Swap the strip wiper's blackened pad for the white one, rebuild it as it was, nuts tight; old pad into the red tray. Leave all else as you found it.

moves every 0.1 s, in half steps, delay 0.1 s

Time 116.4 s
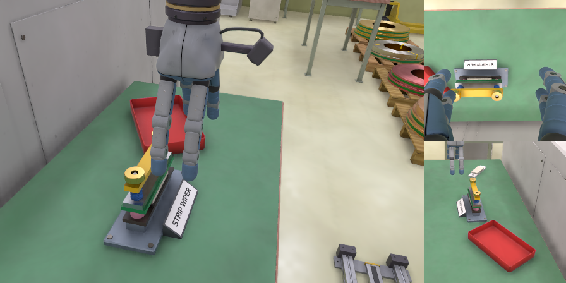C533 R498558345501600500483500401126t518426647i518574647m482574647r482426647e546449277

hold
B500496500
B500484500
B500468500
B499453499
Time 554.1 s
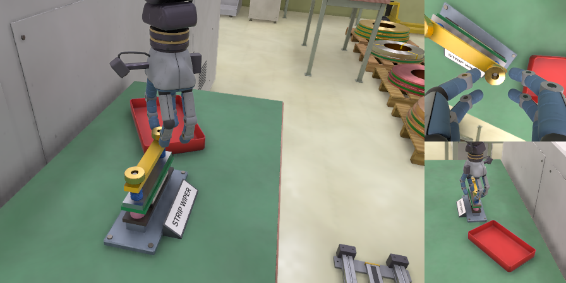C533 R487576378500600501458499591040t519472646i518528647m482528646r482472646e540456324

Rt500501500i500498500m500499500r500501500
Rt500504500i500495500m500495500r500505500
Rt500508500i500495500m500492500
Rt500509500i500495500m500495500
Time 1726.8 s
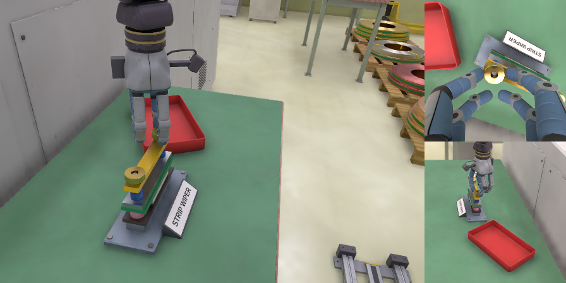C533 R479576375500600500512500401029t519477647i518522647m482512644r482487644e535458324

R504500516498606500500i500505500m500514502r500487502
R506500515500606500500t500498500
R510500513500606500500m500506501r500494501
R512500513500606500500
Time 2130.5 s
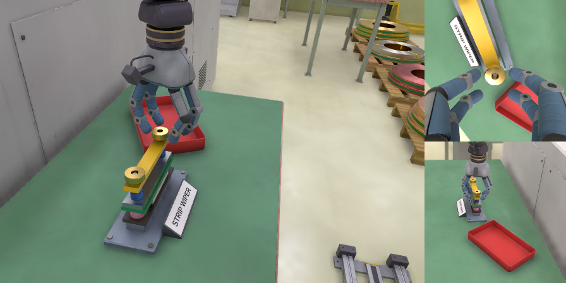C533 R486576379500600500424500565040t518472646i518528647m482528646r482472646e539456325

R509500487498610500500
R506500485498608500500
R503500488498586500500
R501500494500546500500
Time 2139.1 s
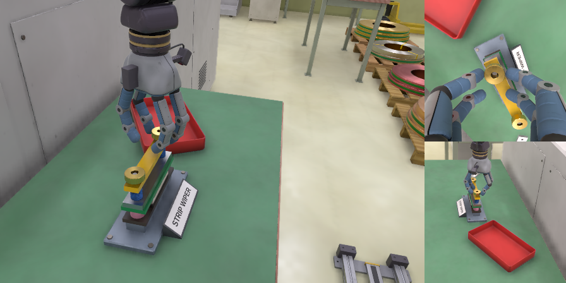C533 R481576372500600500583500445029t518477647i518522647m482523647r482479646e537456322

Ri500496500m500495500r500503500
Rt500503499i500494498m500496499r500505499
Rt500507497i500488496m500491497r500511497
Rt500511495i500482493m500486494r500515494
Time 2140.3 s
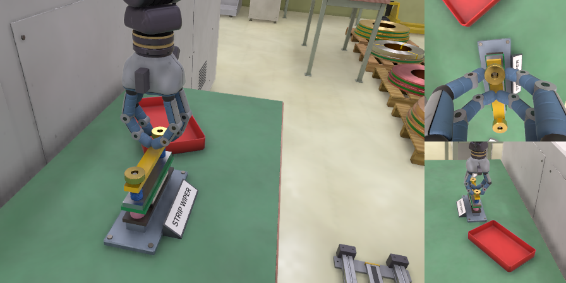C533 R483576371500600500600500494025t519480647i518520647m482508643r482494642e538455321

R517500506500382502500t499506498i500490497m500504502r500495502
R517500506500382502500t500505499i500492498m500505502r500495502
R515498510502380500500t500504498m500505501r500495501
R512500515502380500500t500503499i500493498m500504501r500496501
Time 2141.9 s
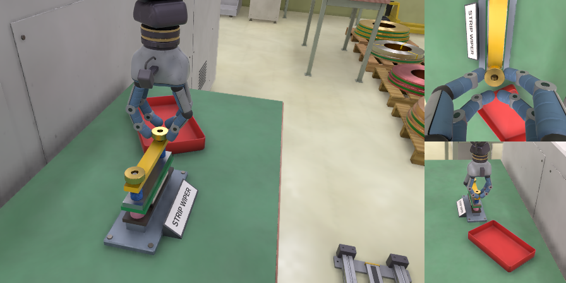C533 R483576380500600500400500490024t519479647i518520647m482511644r482490644e537458326

R483500496502380500500t499508498i501489497r500501500
R485500490502382500500i501489497m500499500
R485500490500382500500i502489496m500499499r500501499
R490500483500380500500t499507498i502490497m500501500r500499500
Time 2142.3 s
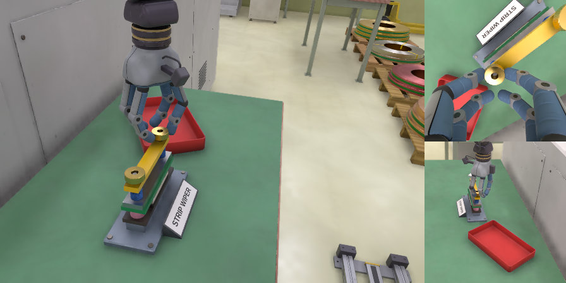C533 R480576378501600500440500420024t519479647i518520647m482511644r482491644e535458325

R492500485500380502500t499506498i502492498m500503501r500497501
R496500482500382502500t499505498i502494498m500505501r500495501
R500500482502382502500i502494498r500496501
R502500484502394500500t499506498i502493498m500501500r500499500
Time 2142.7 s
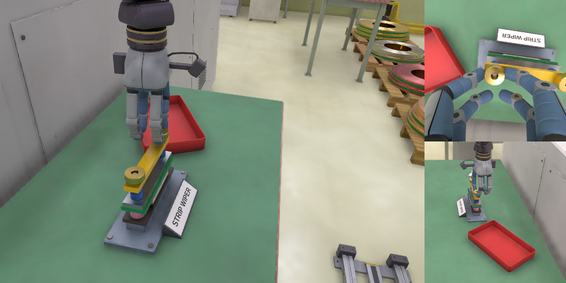C533 R479576375500600500518500402025t519479647i518520647m482514645r482487644e535457323

R505500487500414500500t500509497i502488496m500495498r500505498
R503500492500444500500t500513495i502483494m500490496r500510496
R502498496500474500500t500513495i502482493m500490496r500510496
Rt499514496i502482494
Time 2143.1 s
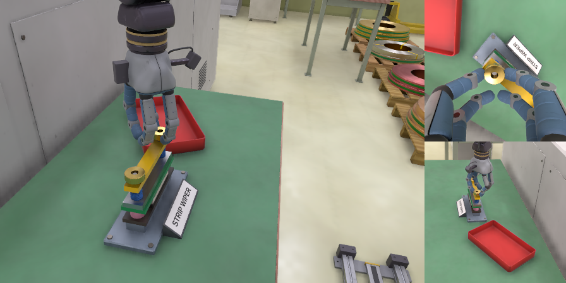C533 R480576373500600500557500418024t519479647i518519647m482509642r482493642e536457322

Rt499513496i502483494m500497499r500503499
Rt499512496i502485495m500498500r500501500
R500500500500504500500t500506498i501492498m500499500
R500500500500508500500t500500499i500499500m500500499r500501500
R498500502500520500500t500499500i500501500m500500499r500500499
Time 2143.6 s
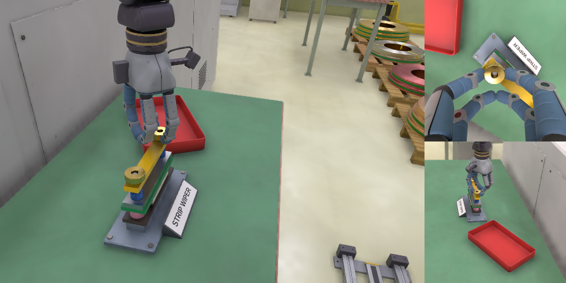C533 R480576373500600500556500417024t519479647i518520647m482508642r482494642e536457322

R496500504500534500500m500501500r500499500
R497500508500558500500t500500499i500501500m500501500
R497500512500584500500t500499499i500501499m500502500r500498500
R500500516498604500500t500496500i500505500m500506501r500494501
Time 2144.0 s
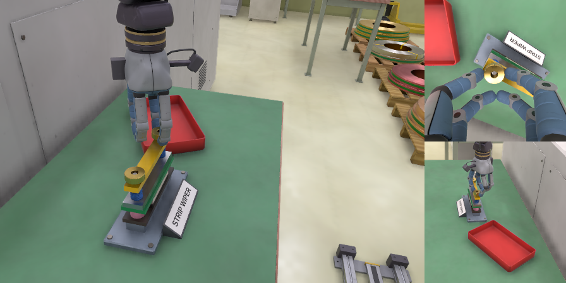C533 R479576375500600500520500402029t519477646i518521647m482509642r482493642e535457323

R500500518498610500500t500492500i500507500m500514503r500484503
R504500518500612500500t500494500i500506500m500515504r500483504
R508502515500612498500t500497500m500513503r500486503
R512500513498612500500t500501500m500508502r500492502
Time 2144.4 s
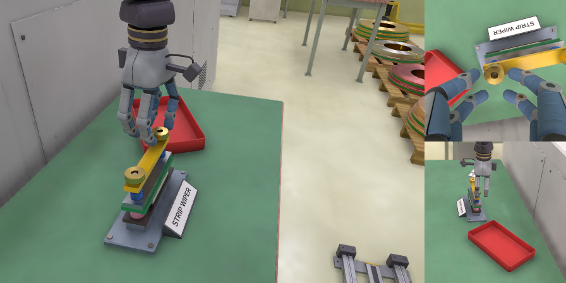C533 R479576378500600501454500411041t519470646i518527647m482522645r482479645e535458325

R511500511498612500500r500495501
R513500509500612500500
R515502506500610498500
R518500502498610500500m500501500
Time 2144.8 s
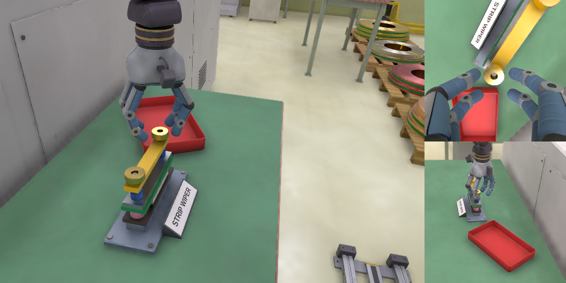C533 R482576380500600500405500470041t519471647i518528647m482527646r482473646e536458326

R518500500498612500500
R516500496500612500500
R513500494500612500500
R513500490500612500500
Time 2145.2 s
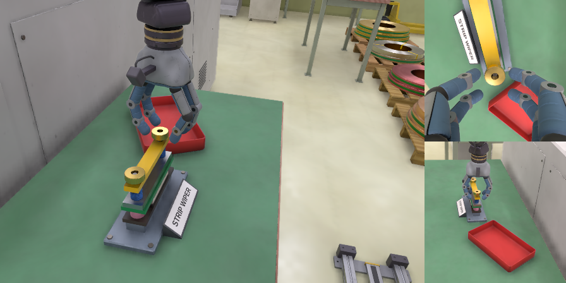C533 R486576379500600500416500554041t519471647i518528647m482528646r482472647e539457325

R513500488498612500500
R508500485498612500500
R506500483498612500500
R502500486500588500500
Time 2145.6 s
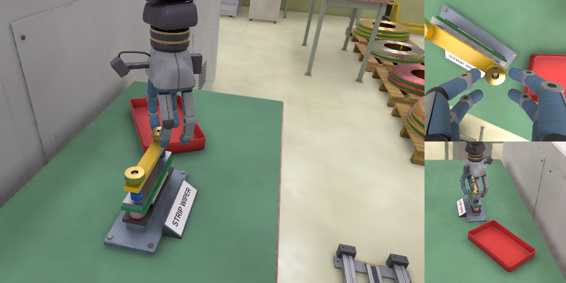C533 R487576377500600500479500598041t519471647i518528647m482528646r482472647e540455323

R501500494500546500500
hold
hold
hold
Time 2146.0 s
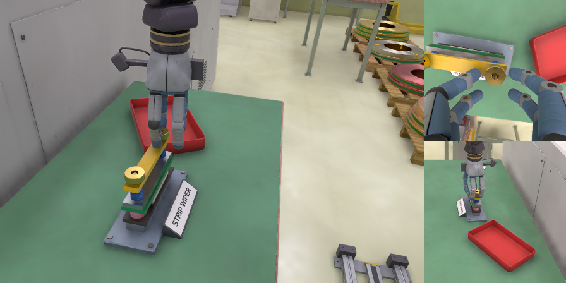C533 R488576376500600500499500600041t519471647i518528647m482528646r482472647e540455323

Rt500503500i500496500m500497500r500503500
Rt500507500i500495500m500495500r500505500
Rt500510500i500495500
Rt500505500i500495500m500495500r500505500
Rt500504500i500495500m500495500r500505500
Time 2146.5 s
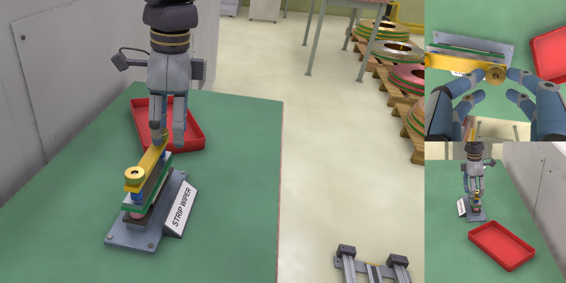C533 R488576376500600500499500600028t519479647i518523647m482523646r482477646e540455323

Rt500499500i500495500m500495500r500505500
Rt500503499i500496499m500497499r500503499
Rt500508497i500490496m500492497r500508497
Rt500513496i500484494m500487495r500513495
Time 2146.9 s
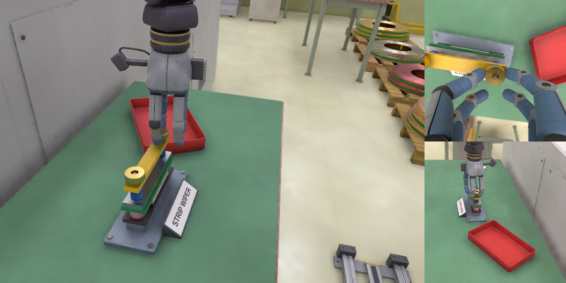C533 R488576376500600500499500600026t519479647i518521647m482518646r482482646e540455323

Rt500513496i500484494m500488495r500512495
R500500500500496500500t500513496i500483494m500491497r500509497
R500498502500486500500
R500498504500470500500m500498500r500502500
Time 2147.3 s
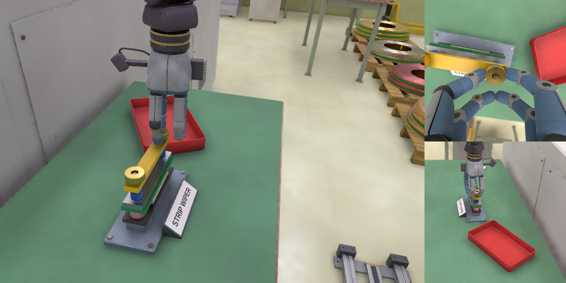C533 R488576376500600500497500600024t519481646i518521646m482507642r482493642e540455323

R499500508500450500500t500511496i500485495m500500501r500500501
R497500510500426500500t499509497i500487496m500503501r500497501
R493498513502404500500t499507498i500490497m500505502r500496502
R491500513502390500500t499506498i500491498m500506502r500494502
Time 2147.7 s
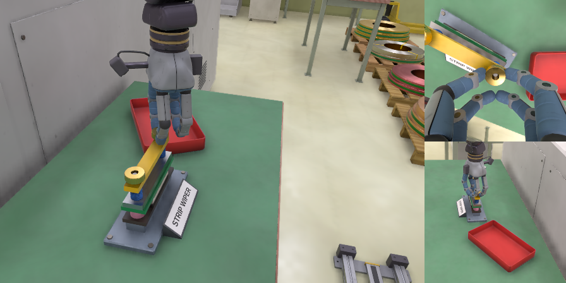C533 R487576378500600500449500586024t520481647i518521646m482509643r482491643e539456324

R489500513502386500500t499505498i500493498m500505502r500495502
R487500512500384500500t499505498i500494498m500505501r500495501
R485500508500384500500
R483500506502384500500t499507498i500491497m500499499r500501499
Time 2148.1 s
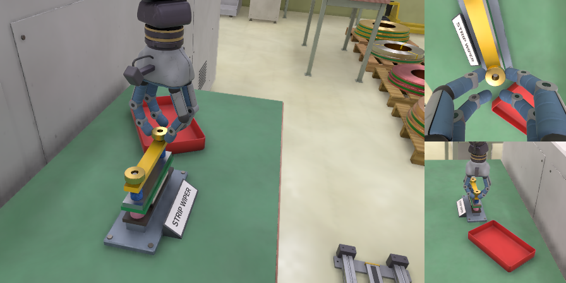C533 R485576380500600500403500524025t519480647i518521647m482515645r482486645e538457326

R482500498502386500500t499509497i500488496m500496498r500504498
R482498498502386502500t499511497i500486496m500493498r500507498
R483500494500386500500t500512496i501485495m500493498r500507498
R483500492500384500500t500513496m500494498
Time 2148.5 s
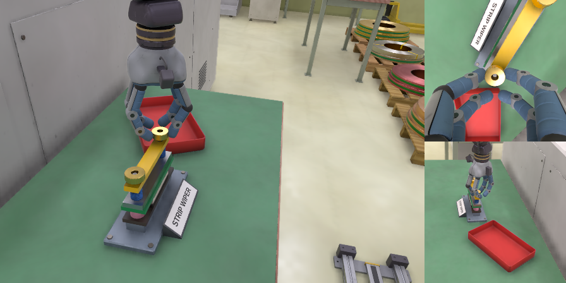C533 R481576379500600500415500447023t519480647i518520646m482509643r482491643e536458325

R485500490502384502500t499512496m500497499
R490500485502384502500t499510497i501489497m500502501r500498501
R490498485502384502500t498508497i501492498m500505502r500495502
R492500483500384500500t498506497i501494498m500507502r500493502
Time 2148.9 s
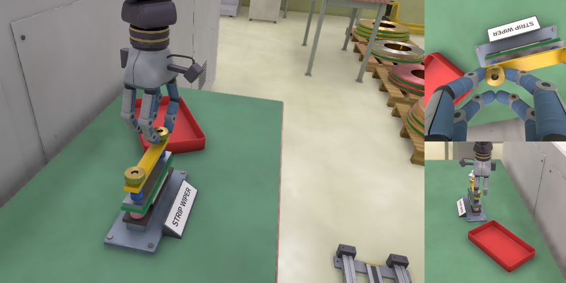C533 R479576377500600500480500402024t519480647i518520647m482509643r482491643e535458324

R500500482500386500500t499505498i501495498m500507502r500493502
R502500482500398500500i501495498
R504500485500416500500t500509497i501490497m500498499r500502499
R503500492500444500500t500514496i501485495m500491497r500509497
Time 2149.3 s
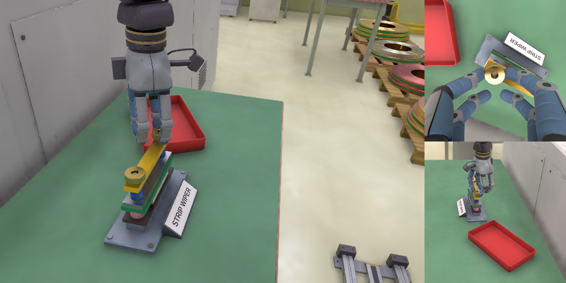C533 R479576374500600500548500412025t519479647i518521646m482515645r482485645e536457323

R504500496500474500500t500515495i501484494m500490496r500510496
Ri501484494m500492497r500508497
Rt499513495i501485495m500497499r500503499
Rt499511496i501487496m500501501r500499501
R502500500500504500500t500506498i501494498r500499500
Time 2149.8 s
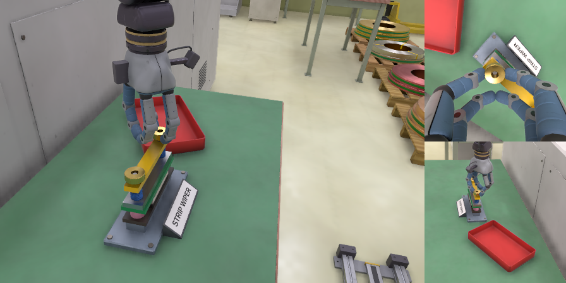C533 R479576373500600500558500419024t519480647i518520646m482507642r482493642e536457322

R500500500500510500500t501500500i500499500m500500499r500500499
R498500502500522500500t500499500i500501500m500500499r500500499
R498500504500536500500
R497500508500560500500i500501499m500501500r500499500
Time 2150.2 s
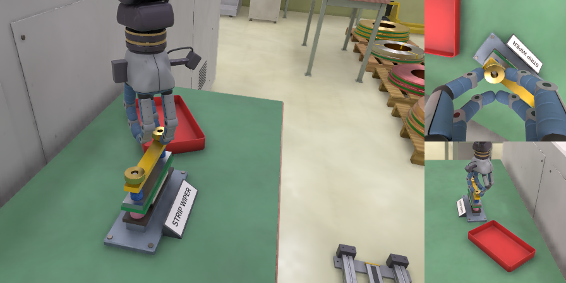C533 R479576373500600500550500413027t519478647i518521646m482508642r482492642e536457322

R498500514500588500500t500500499i500501500m500502501r500498501
R500500516498608500500t500496499i500505500m500506501r500494501
R502500518498614500500t500492499i500508500m500514503r500485503
R504500518498616500500t500493500m500516504r500484504
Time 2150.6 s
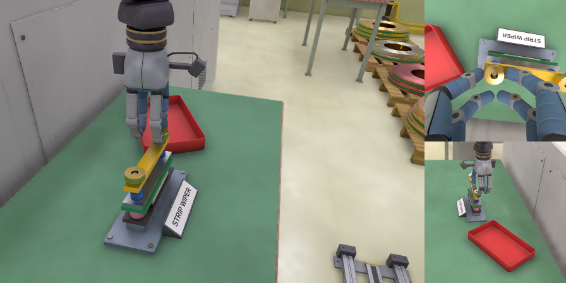C533 R479576377500600500479500402035t519474646i518525646m482513643r482487643e535458324

R508502517500616498500t500498500i500503500m500513503r500486503
R512500513500616498500m500508502r500492502
R513500511500616500500m500505501
R515500508498616502500r500498501
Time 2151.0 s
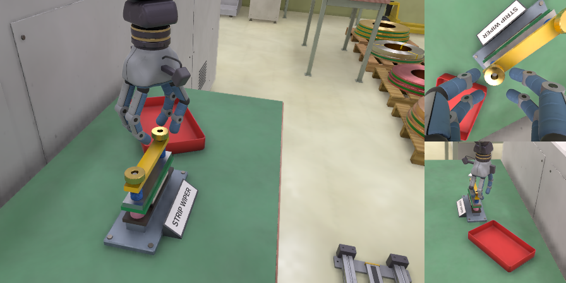C533 R481576380500600500415500448041t519472646i518528646m482526646r482474646e536458325

R517502506498616500500t499500500
R516500502498616498500r500499500
R518500498500616498500
R517500494500616500500
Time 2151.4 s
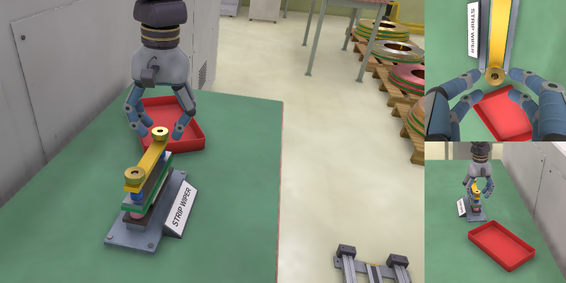C533 R484576380500600500403500526041t518472646i518528646m482528646r482472646e538457326

R515500492500616500500
R513500488500616500500
R509500487498616500500
R506500483498616500500
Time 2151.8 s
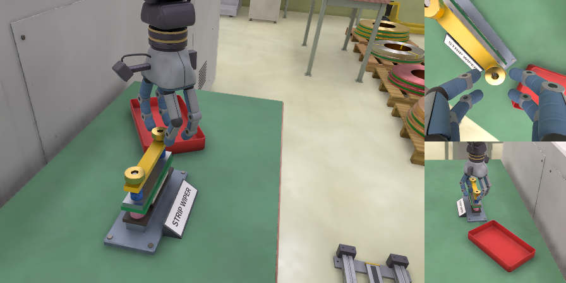C533 R487576378500600500444500583041t518472646i518528646m482528646r482472646e539456324

R504500483498616500500
R502500482500616500500
R498500482500616500500
R494500483498616498500
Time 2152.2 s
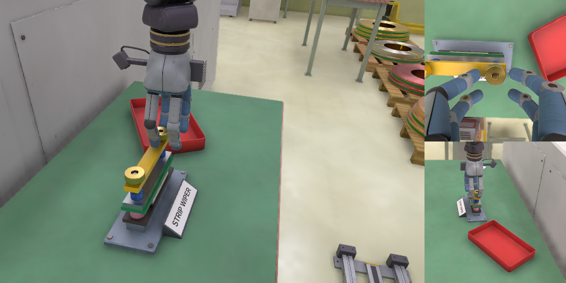C533 R488576374500600500531500595041t518472646i518528646m482528646r482472646e540455322

R490500485498616500500
R486502487500616500500
R485500490500616500500
R483500494498616500500
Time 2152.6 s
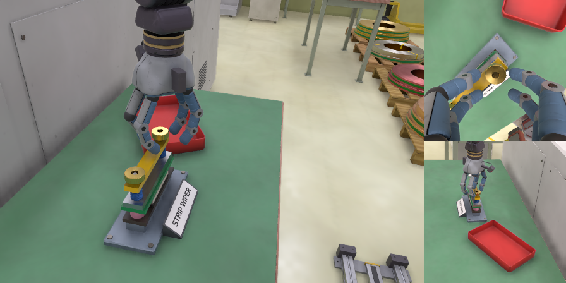C533 R486576372500600500586500551041t518472646i518528646m482528646r482472646e540455321

R484500498498616500500
R482500502498616500500
R482500504498616498500
R486500504500592498500
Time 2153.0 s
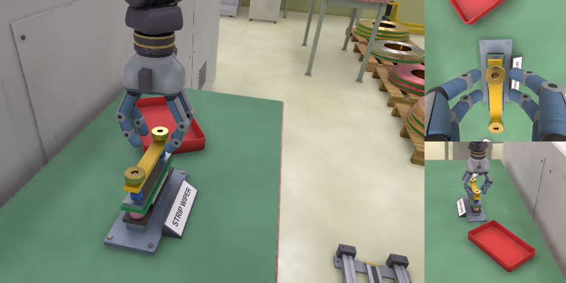C533 R482576372500600500593500463041t518472646i518528646m482528646r482472646e537456321

R492502503500548500500
hold
hold
hold
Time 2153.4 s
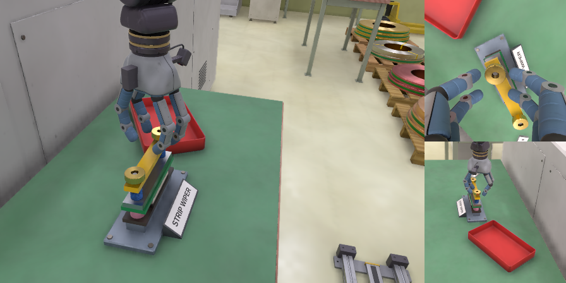C533 R481577372500600500583500445041t518472646i518528646m482528646r482472646e537456322

Rt500503500i500498500m500497500r500503500
Rt500507500i500494500m500493500r500507500
Rt500510500i500491500m500495500r500504500
Rt500505500i500496500m500495500r500504500
Rt500504500i500496500m500495500r500504500
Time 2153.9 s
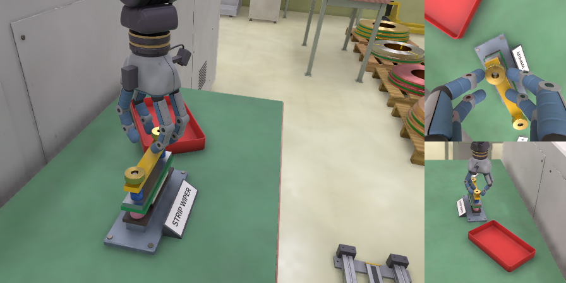C533 R481577372500600500583500445027t518479647i518522646m482522646r482477646e537456322

Rt500499500i500501500r500504500
Rt500502500i500498500m500498500r500502500
Rt500506498i500492498m500494498r500506498
Rt500511496i500485495m500488495r500512495
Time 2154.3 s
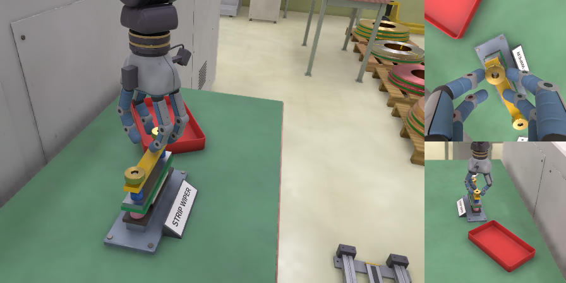C533 R481576372500600500583500445026t518479647i518522646m482518646r482481646e537456322

Rt500512495i500483494m500486494r500514494
R502500498500496500500t500513496i500483494m500489496r500511496
R502498498500486500500
R506498497500468500500m500498500
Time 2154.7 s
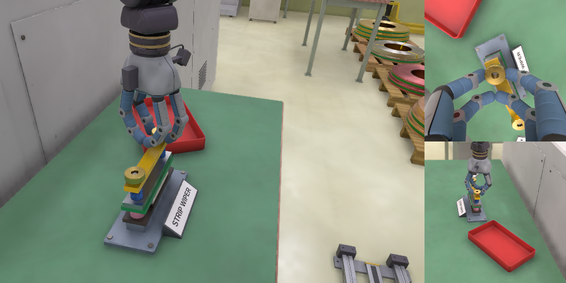C533 R481577372500600500586500448024t518480647i518520646m482506642r482493641e537456322

R508500497500450500500i500484495r500502500
R512500497502426500500t500511496i500486495m500500501r500500501
R516500498502404500500t500510497i500488497m500502501r500498501
R518498500502388500500t500508497i500490497m500503501r500496501
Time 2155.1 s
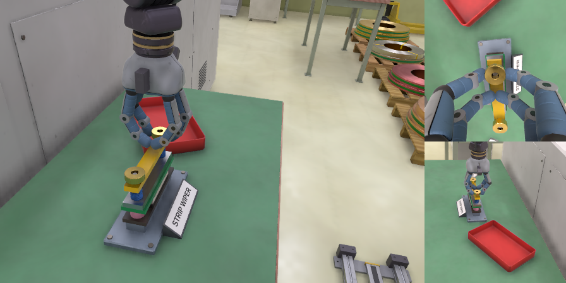C533 R483576372500600500599500485024t519480647i518521646m482507643r482492642e538456321

R518500502500382500500t499507498i500492498m500505502r500495502
R517500506500380500500t499506498i500494499m500505502r500495502
R513500511500382500500i500493498
R512500513502382500500i501492498m500502500
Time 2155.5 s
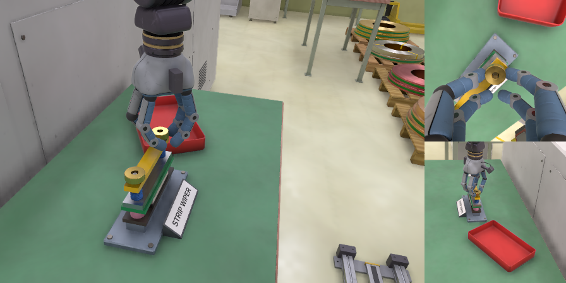C533 R486576372500600500579500562025t519480647i518521647m482512644r482488644e539455321

R508500517502382500500
R506500517502380500500t500507498i501490497m500499499r500501499
R502500518500380500500t500508497i501489496m500497499r500502499
R500498516500382500500t500509497i501488496m500496499r500504499
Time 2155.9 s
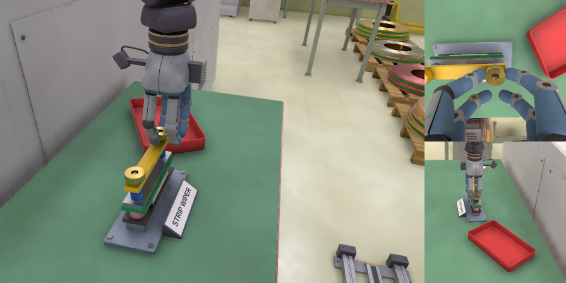C533 R487576376500600500498500600025t519480647i518521647m482512644r482487644e540455323

R496500517500382500500t499509497i501487496r500503499
R492500515500382502500i501487496
R490500515502380500500i501489496
R489498513502380500500t499507497i501490497m500502500r500498500
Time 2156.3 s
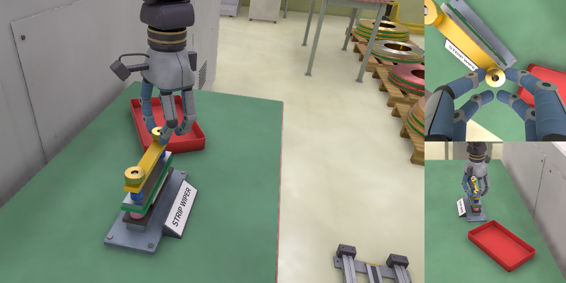C533 R486576379500600500425500566024t519481647i518521646m482509643r482490643e539457325

R485500508502380500500t499505499i501494499m500506502r500495502
R485500508500382502500i501494499m500505502
R482500500500382500500t499506498i502493498m500503501r500497501
R482498498502382500500t499507498i502491497m500499500r500501500
